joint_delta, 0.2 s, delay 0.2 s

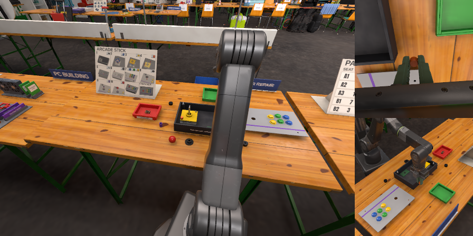R joints -16 45 55 0 79 -91, 670 106 101, 0 0 -100, 96 28 0, 14. Torso joints 380. Base. Camera -93 38 569, 67 33 -67, 45 -90 0

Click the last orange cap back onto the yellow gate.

R418426617500458582493 B500500500
